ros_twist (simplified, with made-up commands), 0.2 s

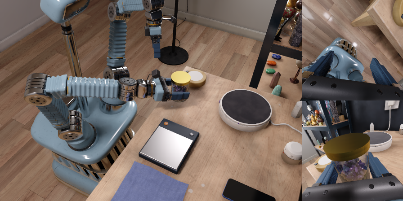R 526 -12 958, 75 64 -18, 65 -76 1, 70. L 310 191 944, 14 -11 -98, 51 -84 17, 94. Camera 804 -837 1743, -32 63 -70, 89 46 1

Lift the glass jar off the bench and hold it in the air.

right_twist: {linear: {x: -0.157, y: 0.083, z: -0.002}, angular: {x: -0.10, y: -0.08, z: 0.37}}
right_gripper: {position: 0.061}
left_twist: {linear: {x: 0.000, y: 0.000, z: 0.000}, angular: {x: 0.00, y: 0.00, z: 0.00}}
left_gripper: {position: 0.094}
